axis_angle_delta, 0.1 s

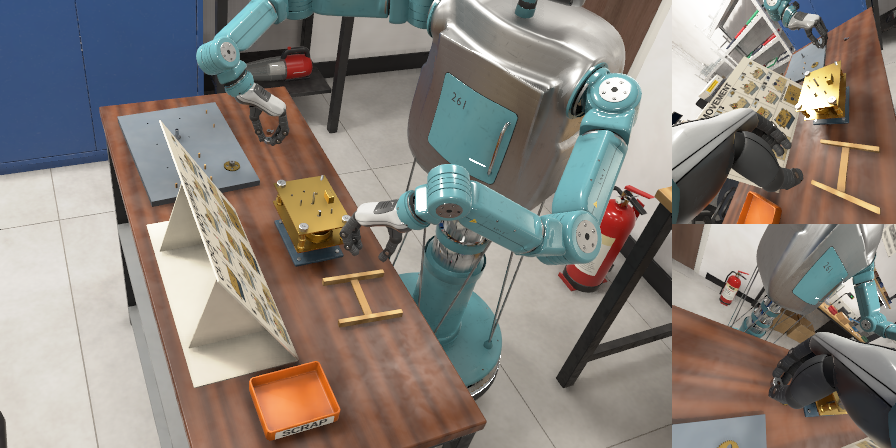R 438 -314 960, -2 4 -100, -63 78 5, 10, tips 15 33 124, 24 59 125, 6 59 125. L 559 123 1031, -1 0 -100, -42 91 0, 33, tips 16 -23 124, 21 -71 126, 4 -71 126. Base. Camera 1267 646 1892, -55 -48 -68, -73 67 12

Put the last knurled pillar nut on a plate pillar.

right position: -0.1 4.9 1.0; rotation: 0.03 0.01 1.00 16.0; gripper: 0.0; thumb: 0.1 0.9 -0.3; index: -0.1 -0.4 -0.1; middle: 0.0 -0.4 -0.2
left position: 0.0 0.0 0.0; gripper: 3.4; thumb: 0.0 0.1 0.0; index: 0.0 0.0 0.0; middle: 0.0 0.0 0.0
